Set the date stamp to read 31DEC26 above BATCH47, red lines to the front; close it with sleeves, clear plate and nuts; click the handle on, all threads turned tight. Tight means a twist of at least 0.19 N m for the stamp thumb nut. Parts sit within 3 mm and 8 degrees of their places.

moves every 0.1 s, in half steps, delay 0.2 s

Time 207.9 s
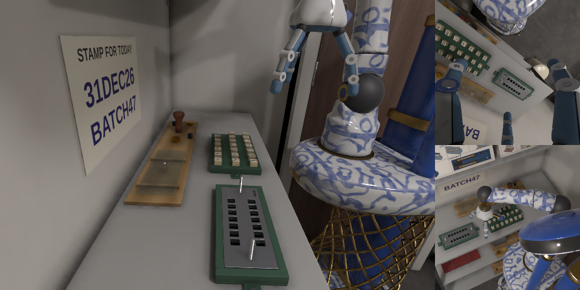C524 R542518365500600500513500401142t500418647i571541647m429541647e594446426

hold
R496506513t500506500i495497500m505497500
R487516533t500512500i490494500m510494500
R476526559i490494500m510494500
R470534576t500509499i491495499m509495499
R466538588t500506500i491495500m509495500
R466540590t500506500i490495500m510495500e500510544
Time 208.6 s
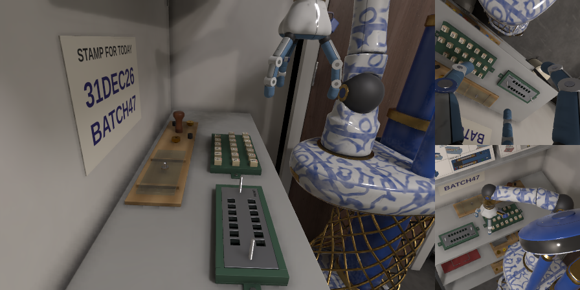C524 R538522373501600500513500401125t500430647i561535647m439535647e594447430

R464540589t500506500i490494500m510494500e499510540
R464540589t500507500i490494500m510494500e500508532
R464540589t500507500i490494500m510494500e501506523
R464540589501502503500t500508500i490494500m510494500e500504519
R464540589t500508500i490494500m510494500e497504516
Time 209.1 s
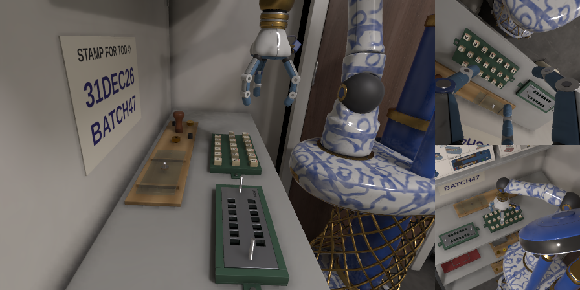C524 R528534399501600499513499401094t500440647i545526647m455526647e593449442

R466538590t500509500i490494500m510494500e491506514
R469534578t500509500i496497500m504497500e487506513
R475526561t500509500i496498500m504498500
R483516539t500511500
R492506516t500508499i487493497m513493497
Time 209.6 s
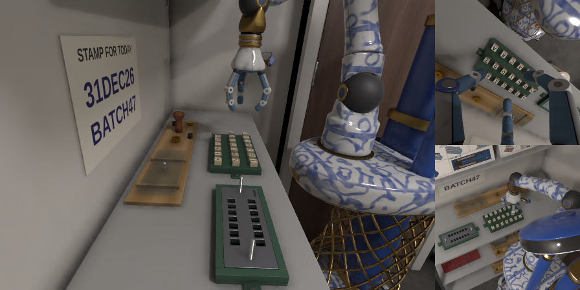C524 R520543420500600499513499401069t500454647i535520647m465520647e591451447

Rt500501500i499499500m501499500
Rt500503499i498499499m502499499
Rt500501500i505503501m495503501
B499504496
R500500500 B497513487
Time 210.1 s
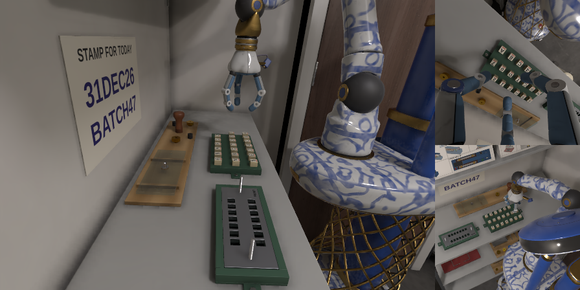C524 R519544422500600500513500401057t500461646i530517646m470517646e591451447

B494524475
B493532467
B492534464
B493530468
B495522477
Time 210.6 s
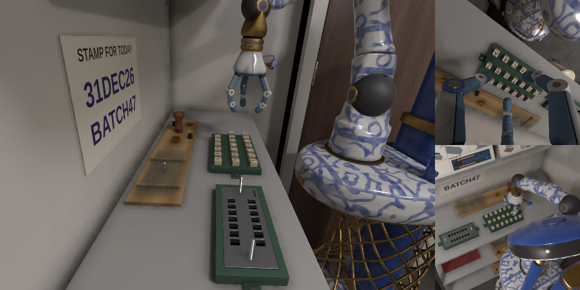C524 R523544419500600500505500400060t500462646i533519647m467519647e595451440

hold
hold
hold
hold
hold
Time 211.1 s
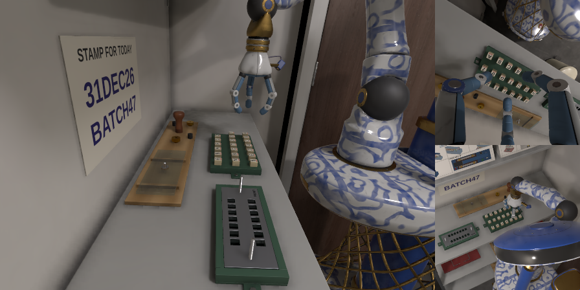C524 R526544417500600500500500400060t500462646i533519647m467519647e600451433

hold
hold
R502514482t500505500i495497500m505497500
R502530463t500510500i490494500m510494500
R503546442500498500500t500511500i490494500m510494500
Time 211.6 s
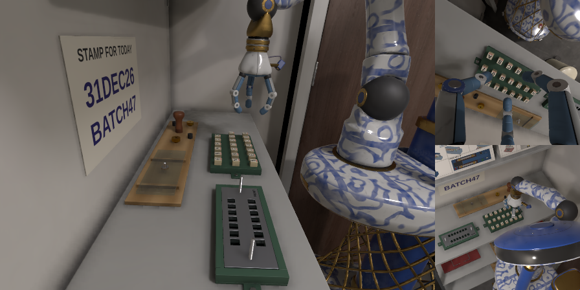C524 R526544417500600500500500400060t500462646i532519647m467519647e600451433

R501556433t500511500i490494500m510494500
R503562435t500510500i495497500m505497500
R503564446500498500500t500504500i495497500m505497500
R503550467t500504500i496498500m504498500
R501534485t500503499i494497498m506497498
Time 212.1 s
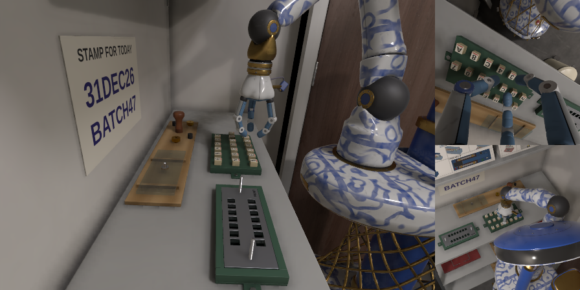C524 R527560401500600500501500400030t500478646i520512647m480512647e588451428

R499518496t500513495i484491492m516491492
R498508499t500501500i498499499m502499499
Rt500507497i491494495m509494495
R500500500t500494503i508504504m492504504
hold
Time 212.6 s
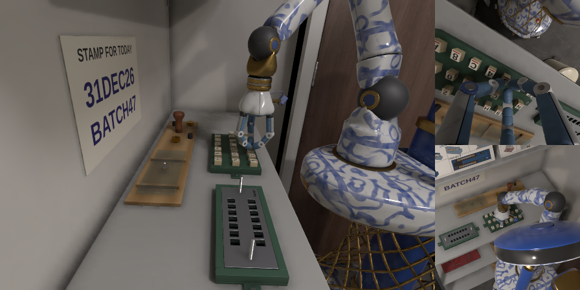C524 R527565399500600500501500400010t500485644i510506643m490506643e584453429

hold
hold
hold
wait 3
R501510503
R501520504
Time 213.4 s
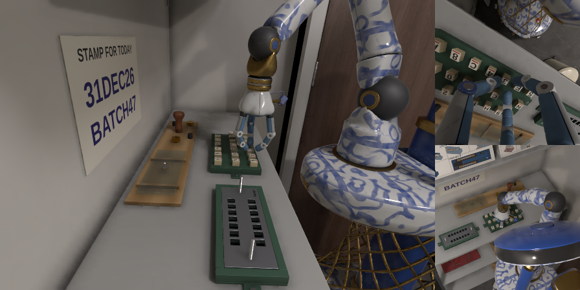C524 R527565399500600500501500400023t500480647i517509646m483509646e584453429

R499520502
R499514502
R500506500
hold
hold
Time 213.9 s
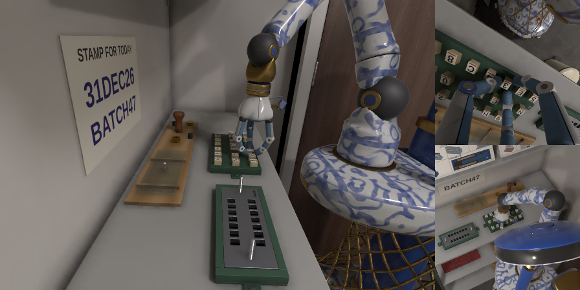C524 R527569399500600500501500400022t500481646i517509646m483509646e581454430

Rt500504500i496498500m504498500
hold
hold
Rt500499500i499500500m501500500
Rt500503499i496497498m504498498
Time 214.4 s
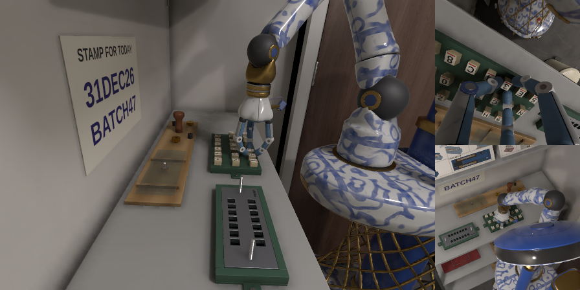C524 R527569399500600500501500400019t500483646i515509647m485508647e581454430

hold
R500498500i495497498
R500494500
R500486500
R500476500i496498498
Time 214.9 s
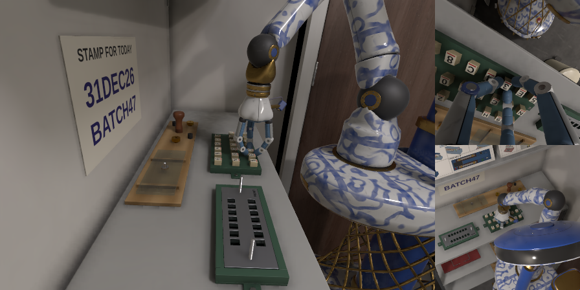C524 R527569399500600500501500400017t500483647i515508647m486508646e581454430

R499462496
R498444487e534482475
R494442462e523484468
R488454429e494492466
R482470403
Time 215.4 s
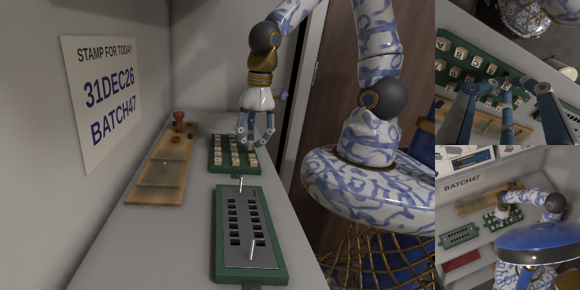C524 R526560398500600500501500400017t500483647i514508647m486508646e587451427

R480486390
R481498388
R479500387
R479500387e430524464
R481500388
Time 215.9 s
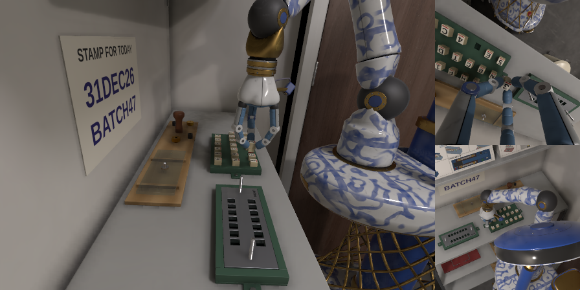C524 R522553371500600501501501400017t500483647i514508647m486508646e573454418

R483500389e422542463
R481500388e403562474
R484504397498498499500e369610500
R489504427497500501500e356656526
R488500466e404624527
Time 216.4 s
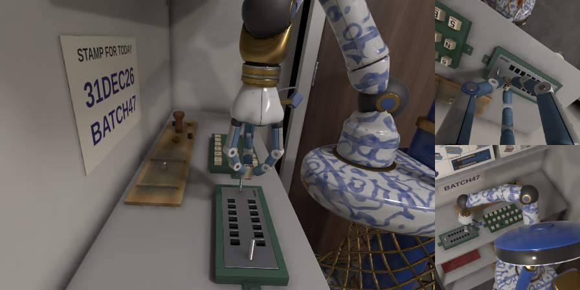C524 R517553345501600501501501400017t500483647i514508647m486508646e556463410

R492496493497504503500e463556515
hold
hold
hold
hold
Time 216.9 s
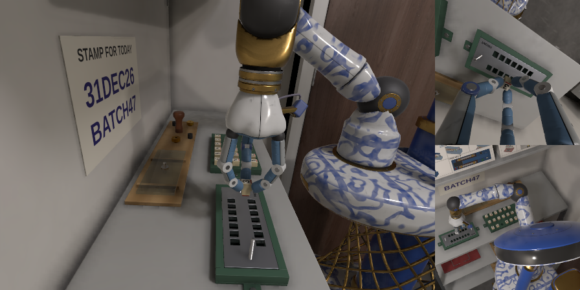C524 R515554335500600500500500400017t500483647i514508647m486508646e535486414

R520490517
R540482537500498500500t500504498i497497498m503497498
R561472556
R571468566
R578466570501500498500e547474573
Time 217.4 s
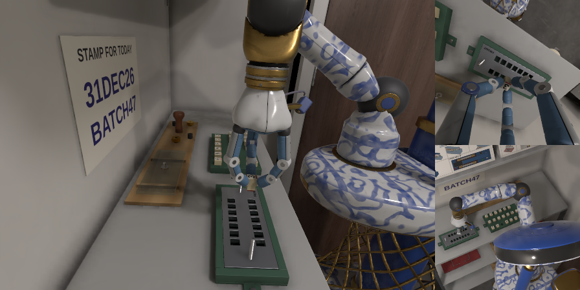C524 R519552339499600500501500400017t500483647i514508647m486508646e538483418

R576468570
R565472558
R550478544
R528488524
R509496510
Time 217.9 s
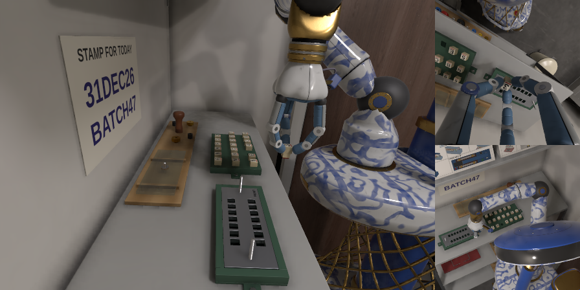C524 R539543357499600499501499400017t500484646i515508646m486508646e552476438

hold
R500500500501498498500
hold
hold
hold
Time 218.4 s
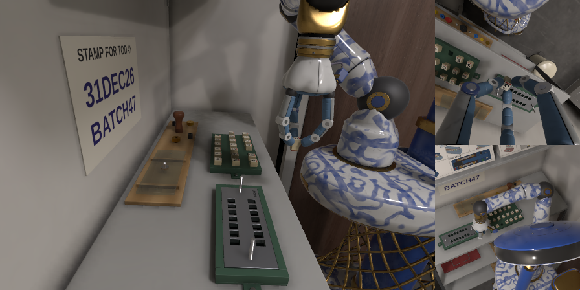C524 R541542359500600500502500400017t500484646i515508646m486508646e553476439

R497496501500502500500
R495486503
R492470504500504500500e522480499
R489456507500506500500e537464496
R489442509500506500500e549454493
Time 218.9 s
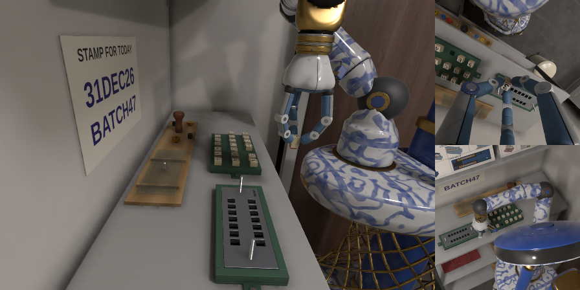C524 R540540359500600500501500400017t500484646i515508646m486508646e555474439

R489434507500506500500e559446486
R491430503500508500500e570440475
R494430498e576438462
R499432491502504501500m503498499e582438450
R501440484e587440436
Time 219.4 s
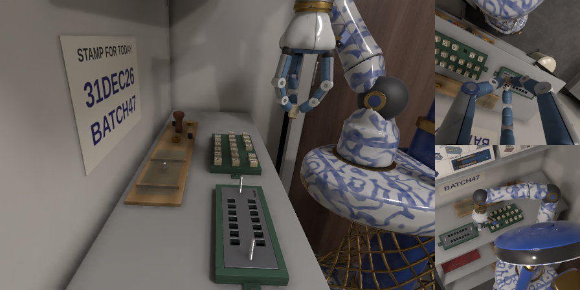C524 R537523360500600500495500400017t500484646i515508646m486508646e571460434

R501448477500502500500e589446422
R501458473e588454409
R500470468e582464399
R498480463500498500500e568478398
R494490460500496500500e544490407
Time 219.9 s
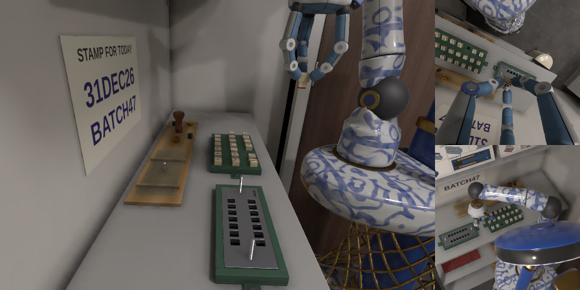C524 R538510355500600500493500400017t500484646i515508646m485508646e589449418

R490502454500496500500
R487512451500496500500e507502430
R482524447499494502500e493506439
R474538447499494502500e479510444
R470554444500494500500e470514446
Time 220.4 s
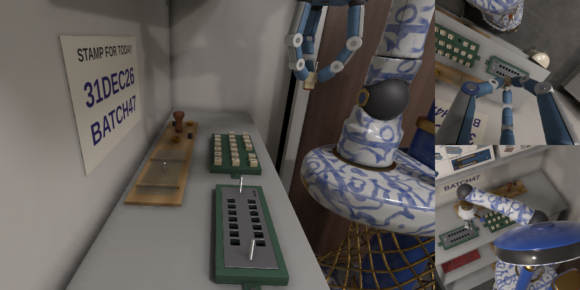C524 R535511342500600500497500400017t500484646i515508646m485508646e599446391

R463568446498496499500e459518446
R456582449497496501500e453522451
R454594455e448526453
R453600463499498502500e444528458
R458594475e448528466
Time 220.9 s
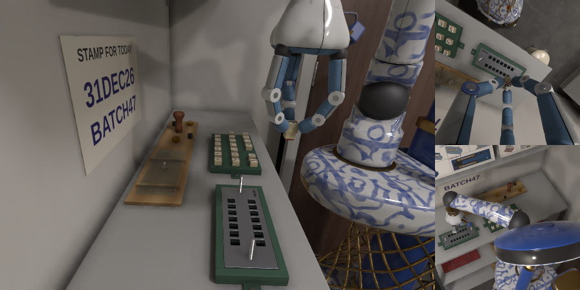C524 R526528329501600500501500400017t500484646i515508646m485508646e590450379

R465578484e458524475
R476554490
R485532495
hold
hold
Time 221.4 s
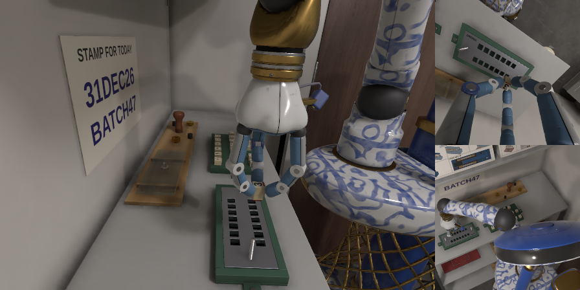C524 R517548323501600501502501400017t500484646i515508646m485508646e578458370

hold
hold
R488516492500502500500
R476534483
R469552479
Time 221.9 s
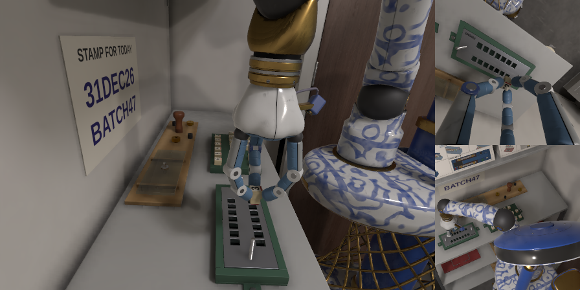C524 R516549323500600500502500400017t500484646i515508646m485508646e577458369

R473560480
R485550487
R496534494
R500518500
R499508502
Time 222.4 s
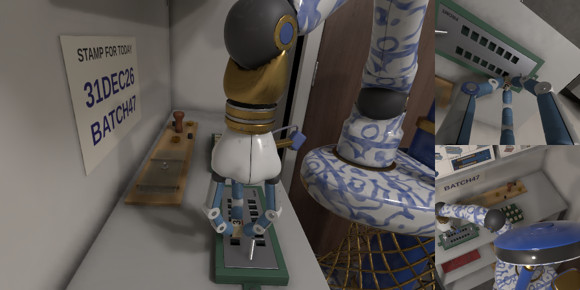C524 R511563319500600501501501400017t500484646i515508646m485508646e570466362

hold
hold
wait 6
R499502502
R499506504
R499506504
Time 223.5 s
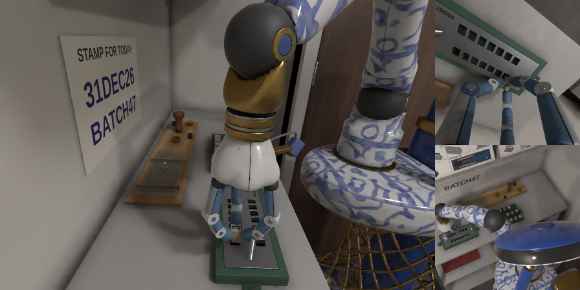C524 R510564319500600500501500400017t500484646i515508646m485508646e569466362

R499506502
R500508500
R500510500
hold
R500502500
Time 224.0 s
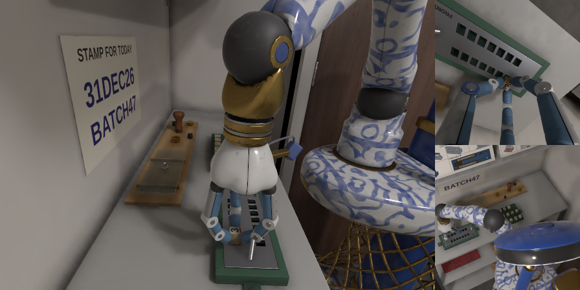C524 R510566319500600500501500400017t500484646i515508646m486508646e569466362

hold
Ri496498499m504499499
R500502500
R500508500
R500512500t500503499i497498499m503498499
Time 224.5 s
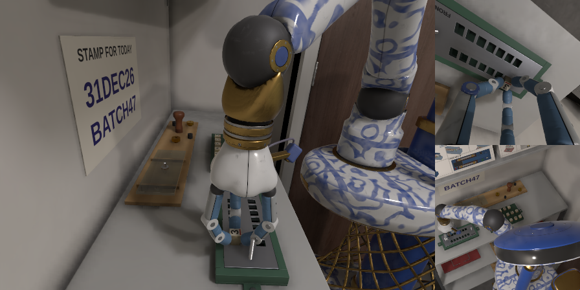C524 R510567319500600500501500400017t500484646i515508647m486508647e568467362

R500510500t500501500i499499500m501499500
Rt500499500i501500500m499500500
Rt500499500i501501500m498501500
Rt500498500i502501500m498501500
Rt500497500i502502500m497502500
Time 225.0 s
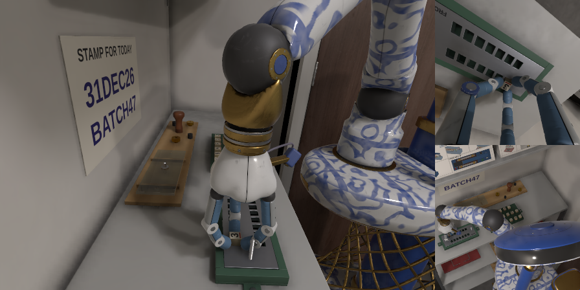C524 R510569319500600500501500400019t500483647i516509647m485509647e568467361

Rt500494500i505503500m495503500
Rt500494500m494503500
hold
hold
Rm499501500
